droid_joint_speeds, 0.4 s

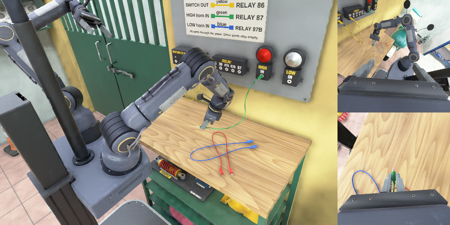R joints 14 55 3 79 0 57 -125, 509 -202 75, -18 41 -89, 91 41 0, 11. L joints -40 -16 -32 91 26 95 135, 296 175 566, 3 -82 -58, -85 -32 42, 110. Torso joints 563. Base. Camera -221 -779 783, 56 63 -54, 68 -72 -13

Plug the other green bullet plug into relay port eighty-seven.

[0.06, -0.39, -0.06, 0.13, 0.22, -0.01, 0.44, 1.00, 0.00, 0.00, 0.00, 0.00, 0.00, 0.00, 0.00, 0.00, 0.000, 0.000, 0.000, 0.000]
